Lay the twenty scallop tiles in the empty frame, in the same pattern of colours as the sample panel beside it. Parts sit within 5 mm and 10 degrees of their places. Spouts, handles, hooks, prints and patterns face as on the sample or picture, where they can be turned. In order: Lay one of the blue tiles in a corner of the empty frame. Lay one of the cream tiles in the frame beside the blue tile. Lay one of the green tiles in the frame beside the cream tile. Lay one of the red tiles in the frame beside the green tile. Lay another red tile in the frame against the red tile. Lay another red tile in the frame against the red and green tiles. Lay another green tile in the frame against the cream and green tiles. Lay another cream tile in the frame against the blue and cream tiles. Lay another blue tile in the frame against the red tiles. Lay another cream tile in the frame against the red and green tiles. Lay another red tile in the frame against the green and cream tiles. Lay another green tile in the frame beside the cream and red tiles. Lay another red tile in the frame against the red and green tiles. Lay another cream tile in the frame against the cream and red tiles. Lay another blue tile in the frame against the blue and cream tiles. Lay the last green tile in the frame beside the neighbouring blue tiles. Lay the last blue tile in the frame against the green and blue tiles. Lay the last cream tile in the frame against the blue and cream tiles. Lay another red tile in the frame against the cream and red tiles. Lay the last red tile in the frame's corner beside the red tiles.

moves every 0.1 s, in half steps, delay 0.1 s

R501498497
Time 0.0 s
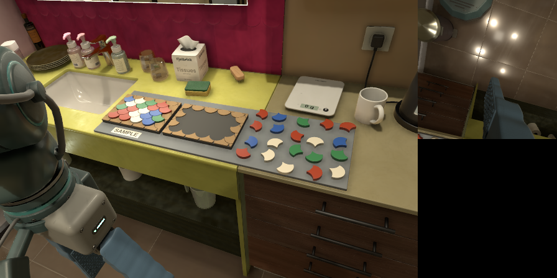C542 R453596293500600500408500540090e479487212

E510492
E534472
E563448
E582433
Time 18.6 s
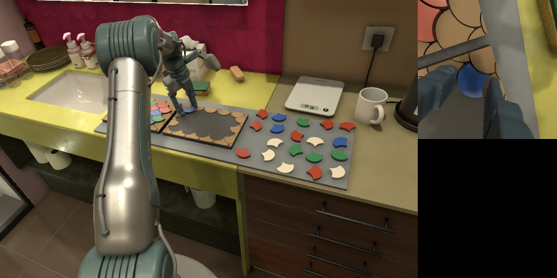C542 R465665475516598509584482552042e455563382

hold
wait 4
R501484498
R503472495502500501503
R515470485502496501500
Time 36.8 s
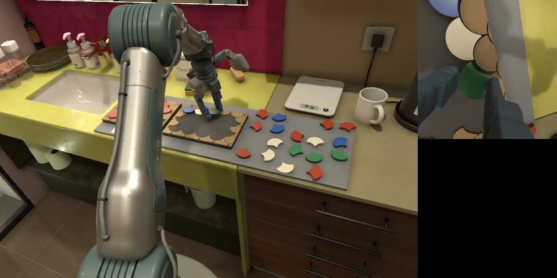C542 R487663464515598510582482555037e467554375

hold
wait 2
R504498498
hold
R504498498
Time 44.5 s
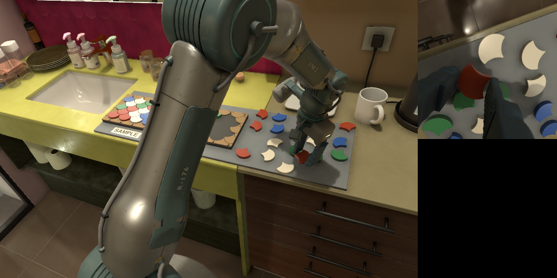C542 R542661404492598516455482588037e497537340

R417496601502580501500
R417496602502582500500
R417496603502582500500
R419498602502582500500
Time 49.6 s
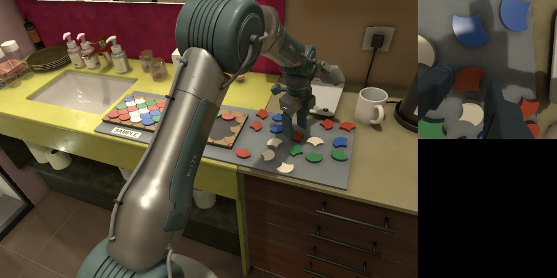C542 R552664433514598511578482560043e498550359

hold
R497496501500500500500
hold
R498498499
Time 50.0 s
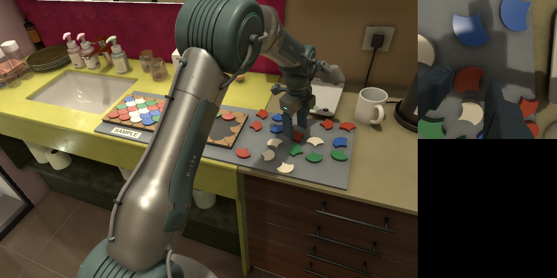C542 R552664433514598512578482560043e498550359

hold
hold
R496496499
hold
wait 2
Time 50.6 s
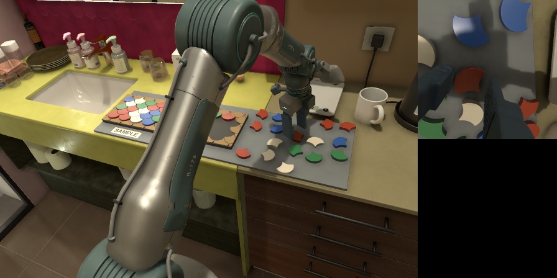C542 R552664433514598511578482560043e498550359

R498510496
R499520494500502500500
R499524494
R498518496
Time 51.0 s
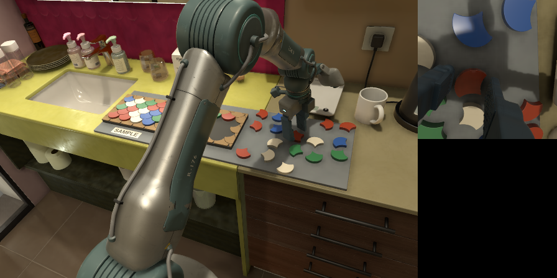C542 R552667433515598511578482560043e498551359

R498512496
R498504499
hold
hold
hold
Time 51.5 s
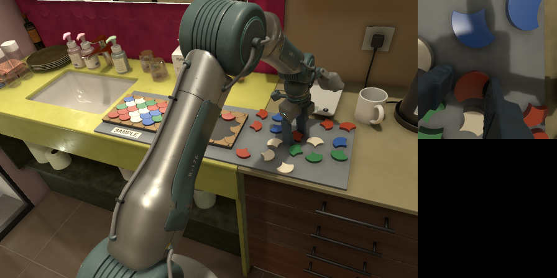C542 R552669432514598511578482560043e499552360

R498498499501500498488
hold
hold
hold
hold
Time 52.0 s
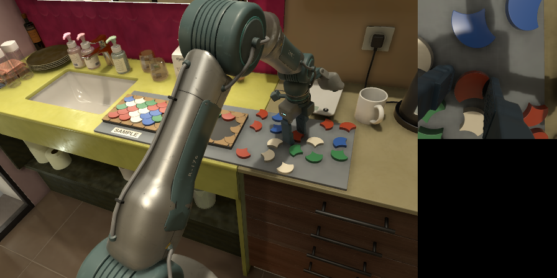C542 R552669432515598511578481560043e499552360

hold
hold
hold
hold
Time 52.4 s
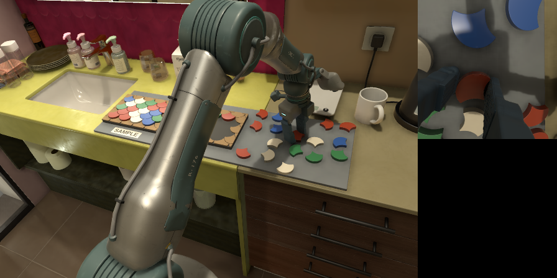C542 R552669432515598511578481560037e499552360

R498496499500500500493
R498496499500500500504
hold
R498498499
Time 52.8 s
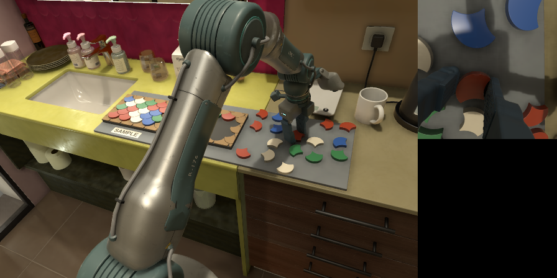C542 R552669432515598511578481560037e499552360

hold
hold
R498480499
R496462500
R480452506500490500500
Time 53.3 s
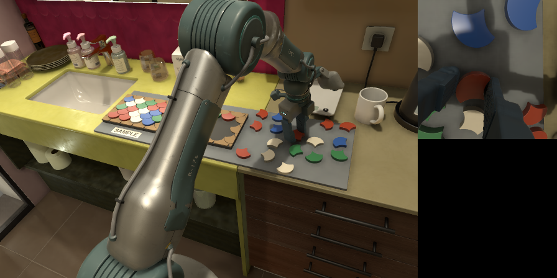C542 R552667433515598511578481560037e498551360

R458458513500478500500
R428472524500460500500
R405486533501446498500
R382496543501434499500
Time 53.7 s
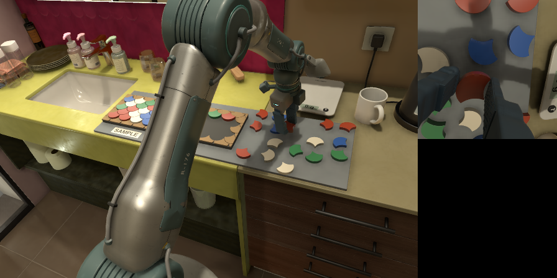C542 R542661436513598514564481574037e493547358

R369498547501426501500
R364496548501422502500
R367496547501424502500
R381498541503432501500
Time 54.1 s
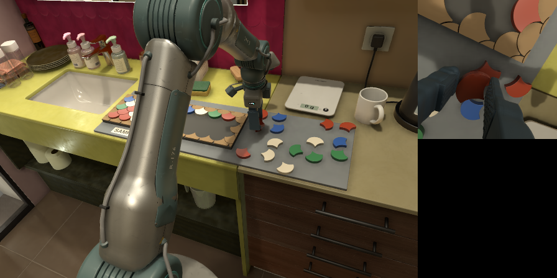C542 R516660446505598519519480596037e484544360

R399500534503444503500
R430506523500460504500
R456514516500474502500
R480512507
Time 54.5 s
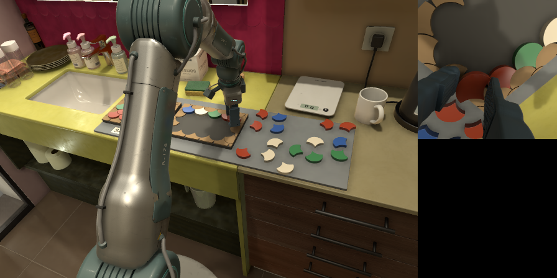C542 R498661452497598520484480597037e477545363

R494502501502496500500
hold
hold
R500498498
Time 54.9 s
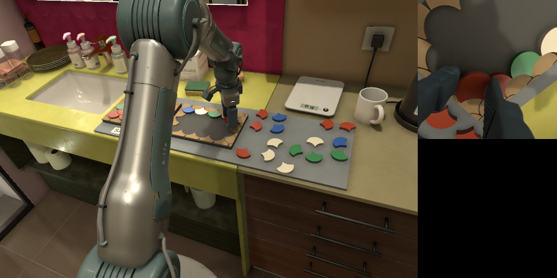C542 R496663453496598520480479596037e476545364

hold
R500498498
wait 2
R504500496
R507502495
R505506495
R500506496
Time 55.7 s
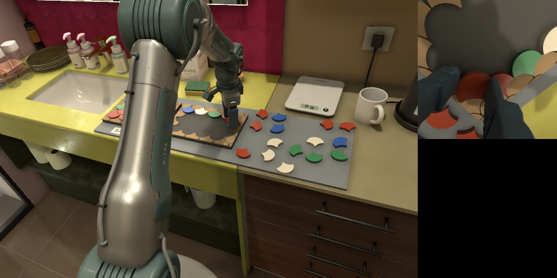C542 R497663453496598520480479596037e476546365

R498504502500498500500
R499500506500496500500
R500500504
R500502500
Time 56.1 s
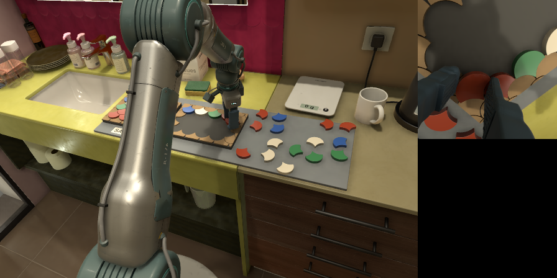C542 R497665453496598520479479596037e477547365

hold
R500498498500500500510
R500498498500500500503
hold
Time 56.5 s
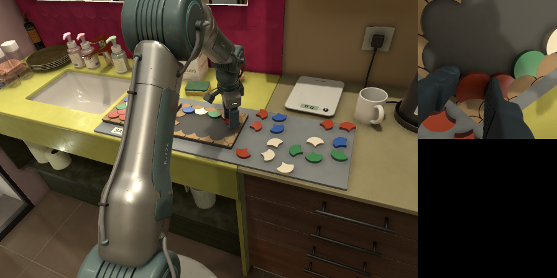C542 R497665453496598520479480596037e477547366

hold
hold
hold
hold
R498484498
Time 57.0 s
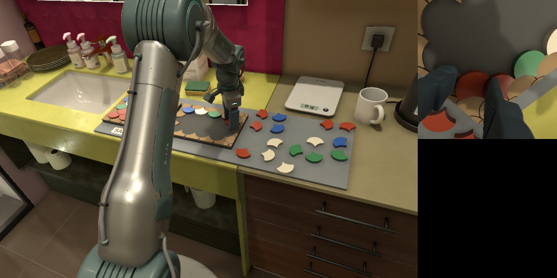C542 R497665453496598520479480596040e477547366

R500474498500496500504
R511470495500486500500
R525480492500470500500
R543490485500450500500
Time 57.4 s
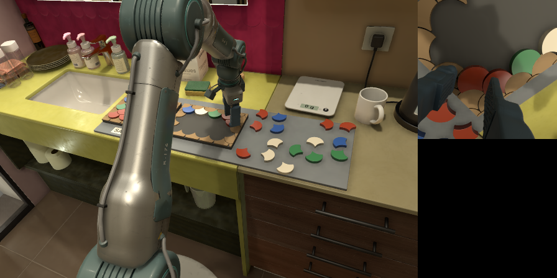C542 R498661453495598520473480594044e477546365

R556496481498432500500
R562502481498426499500
R558506483498430499500
R542514485498448499500
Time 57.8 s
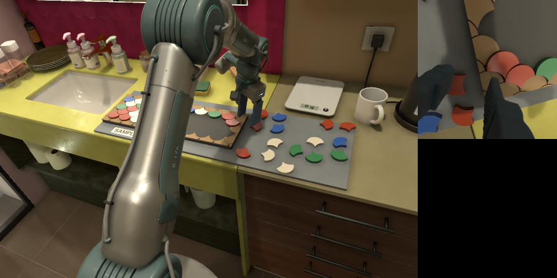C542 R509661450487598514433481572044e484549365

R526518489500466500500
R510514493500484500500
hold
hold
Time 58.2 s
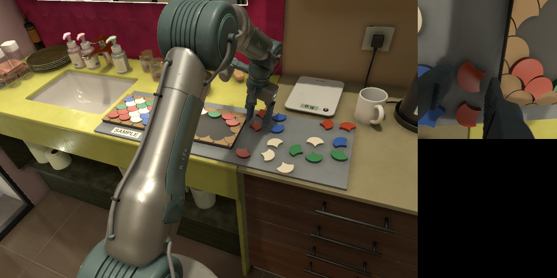C542 R514664448484598511419481556044e489553367

hold
hold
R500508500500498500500
R501520502
R501524502500498500500
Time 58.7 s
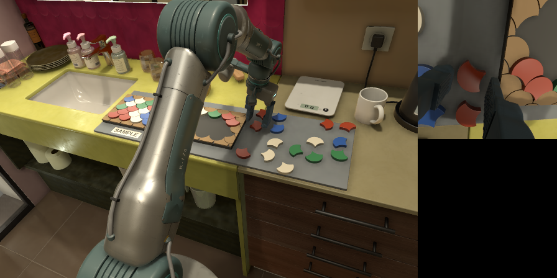C542 R514665448485598511419481556044e489553367

R502518499
R500508497
R498504497
hold
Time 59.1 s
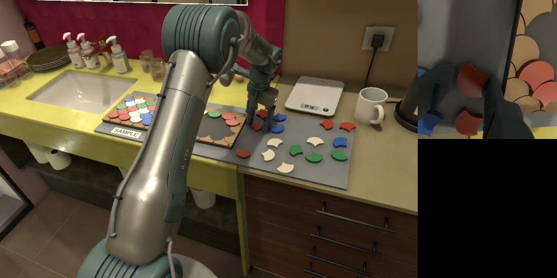C542 R515669449484598511419481555044e490556369

hold
hold
R499498498500500500487
hold
hold
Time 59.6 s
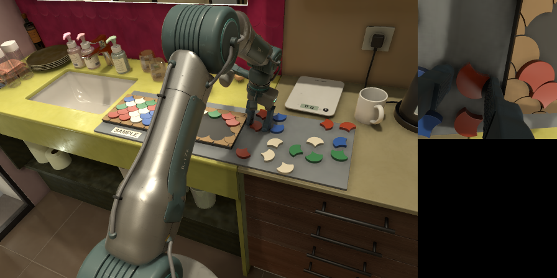C542 R515669449485598510419481555044e490556369

hold
hold
R500498497500500500493
hold
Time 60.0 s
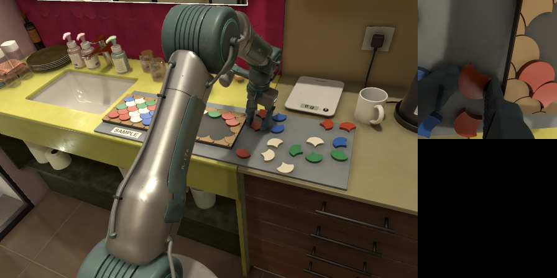C542 R515669449485598510419481555037e490556369

hold
hold
R499480498
R497462500500502500500
R493452501500514500500
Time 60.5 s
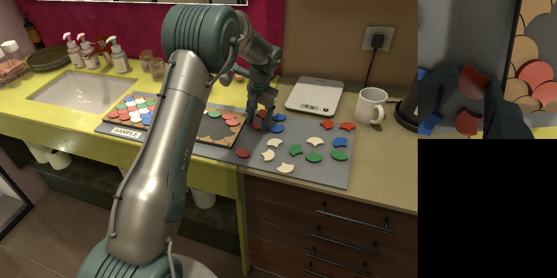C542 R515667449485598510419481555037e490555369

R486458501501532502500
R474474504501556502500
R466486508504576501500
R458496510504592501500
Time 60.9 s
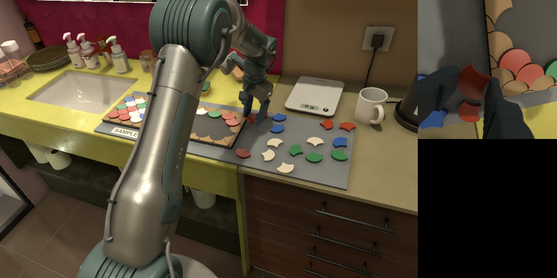C542 R511661450487598515438480576037e487550365

R456496509504602500500
R456496509504604500500
R458496509504598499500
R460496509504594500500
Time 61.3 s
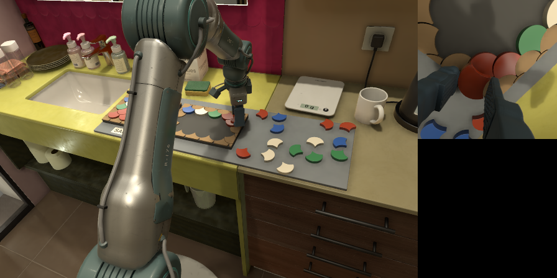C542 R504661452499597522493478597037e479545362

R461498508504592499500
R462498506504590499500
R465496507503584498500
R471498506503572497500
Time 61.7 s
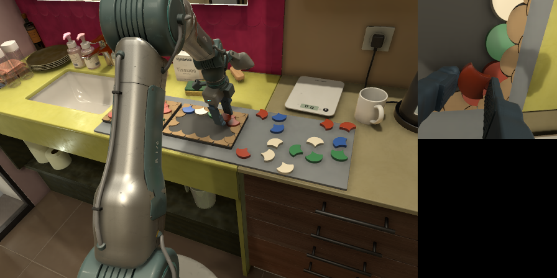C542 R495661454515597520559475576037e470543364

R480506504501552499500
R487510501501532498500
R494506499500516500500
hold
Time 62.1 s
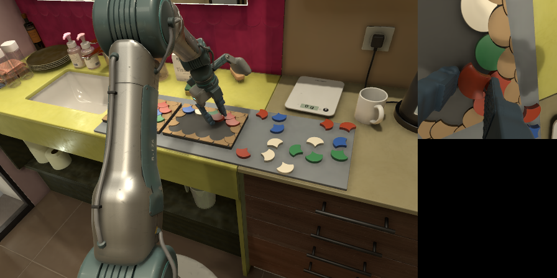C542 R491662455522596515580473553037e466546367

hold
hold
hold
R501506498
R503512499
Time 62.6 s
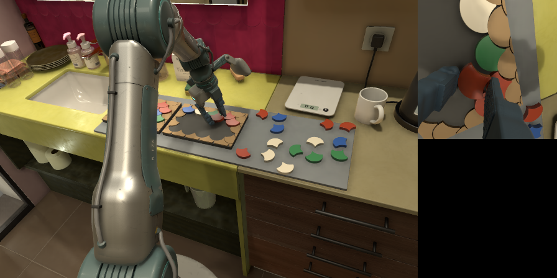C542 R490662455522596515581473552037e465546367

R505512503500502500500
R506506505500504500500
R505500503
R504498500
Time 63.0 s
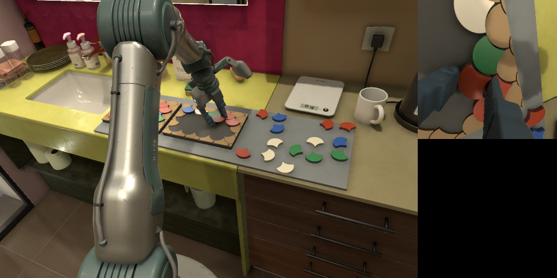C542 R491665456522596514582473551037e466548369

hold
R501498498502500501510
R499498497502500501503
hold
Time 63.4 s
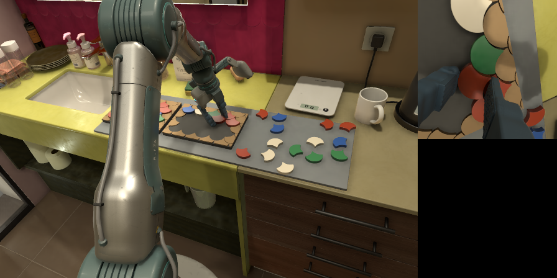C542 R492665456522596515582473551038e466548369

hold
hold
hold
R501498498
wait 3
R501484498
R502472496500502500503
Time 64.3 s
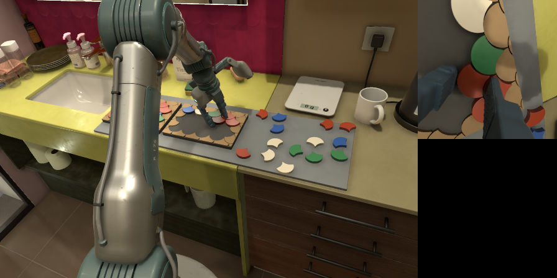C542 R492665456522596515582473551040e466548369

R515470487500504500500
R532480473499510502500
R560490455499516502500
R580496441498522504500
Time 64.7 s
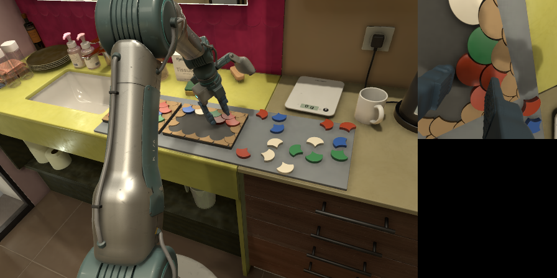C542 R494661454522596514584474548043e467546367

R598498427497526503500
R607498421497530503500
R611496417497532503500
R612496417499532504500
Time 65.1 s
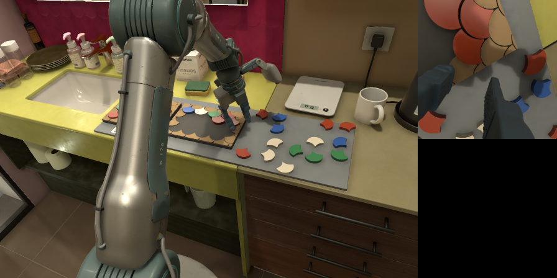C542 R513661441522597508592477533043e476543361

R612498418499530504500
R608498420497530504500
R597502428498528502500
R581506439498524502500
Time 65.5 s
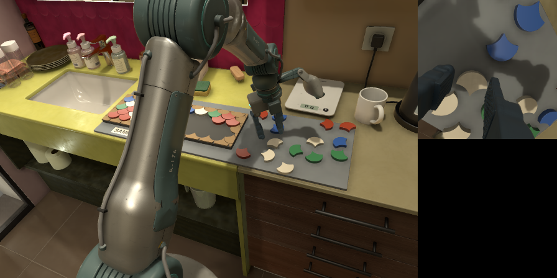C542 R533661426520598504597480514043e487541355

R556514456498516500500
R535518472500510500500
R515512487
hold
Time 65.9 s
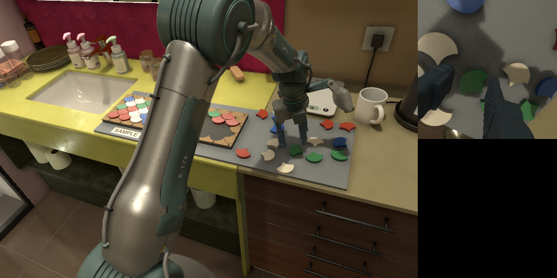C542 R549664415518598500598482499043e494543352

hold
hold
hold
hold
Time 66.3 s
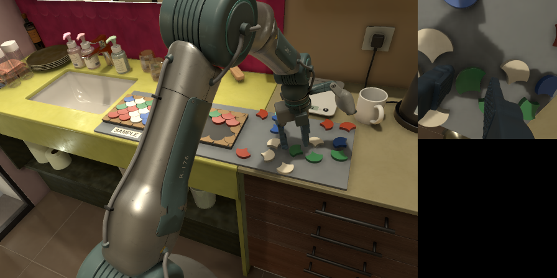C542 R550664414518598500598482499043e495543352

hold
R496498500
hold
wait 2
R500508496500502500500
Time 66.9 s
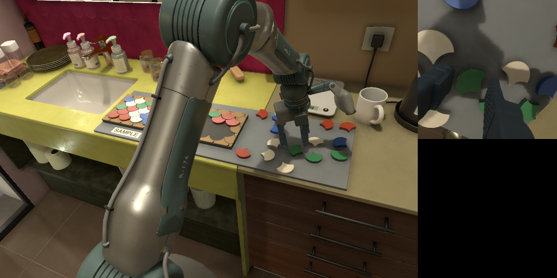C542 R550664415518598500598482499043e494543352

R501518494
R501524494500502500500
R500518496
R498510498
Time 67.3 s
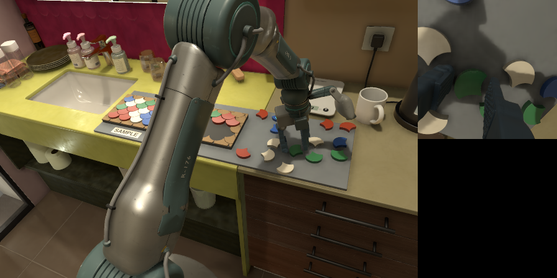C542 R550667414518598500598482498043e495544353

R498504498
hold
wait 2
R498496500500500500488
hold
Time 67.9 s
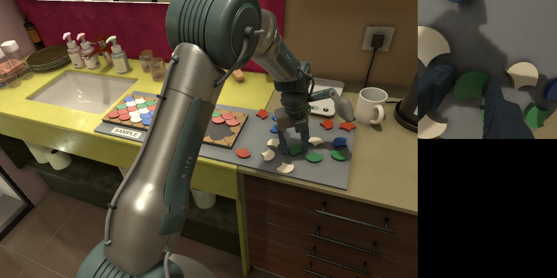C542 R550669414518598500598482498043e496545354

hold
R498498498
hold
hold
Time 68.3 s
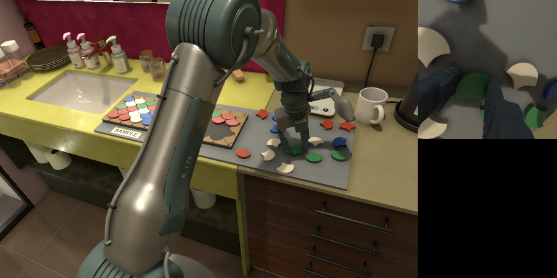C542 R550669414518598500598482498037e496545354

R498498498500500500494
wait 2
R498480498
R496464500500498500500
R481452510500488498500
R460458522500476498500
R433472541500458498500
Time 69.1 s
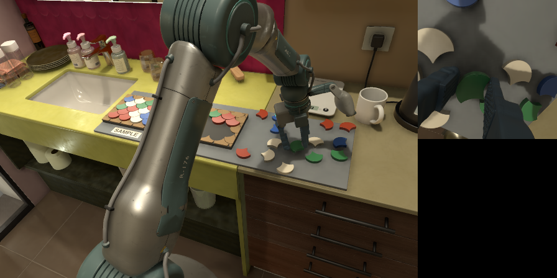C542 R549664415518598501598482501037e494542352

R411488558500442498500
R392496569500430496500
R379496576503422496500
R373496578504418499500
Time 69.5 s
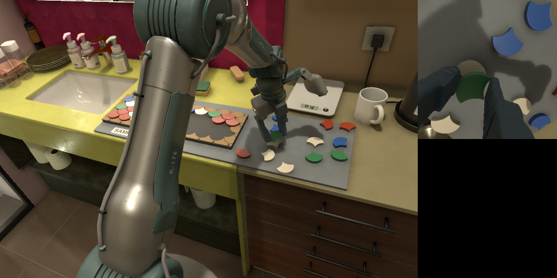C542 R532661425519598507591479537037e485540354

R372496579504418500500
R373498579504418501500
R374498578506418500500
R375498579506418500500
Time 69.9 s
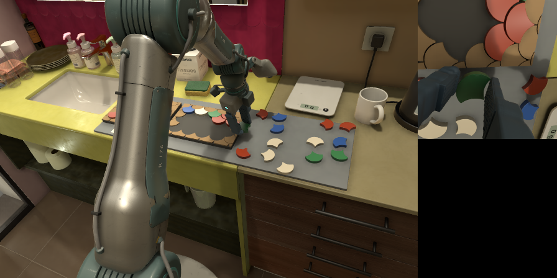C542 R506660441514597518555477580037e475539358

R378498576506420501500
R388498569505426502500
R406498558505438503500
R433502540505456503500
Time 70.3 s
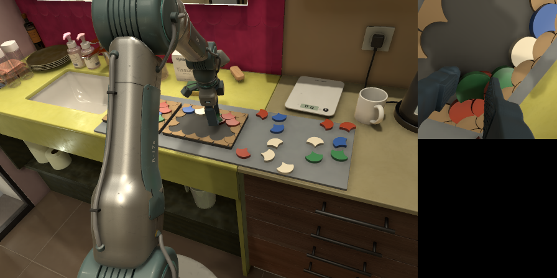C542 R482661457502597525504475597037e467543364

R459506526502472504500
R482504512502486502500
hold
hold
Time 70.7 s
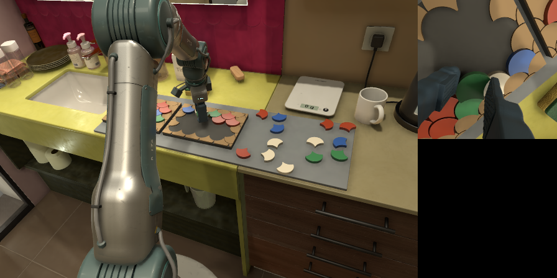C542 R472662463495596526482473595037e465546368

hold
R502498498
hold
R504498496
hold
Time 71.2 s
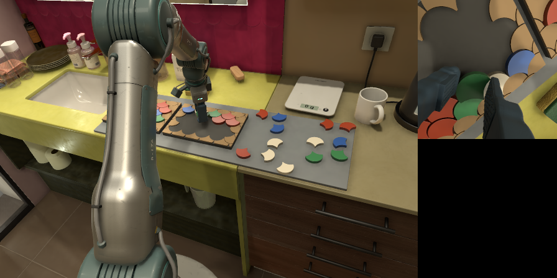C542 R472662463495596527481473594037e465546368

hold
R502496498
hold
hold
R502502496
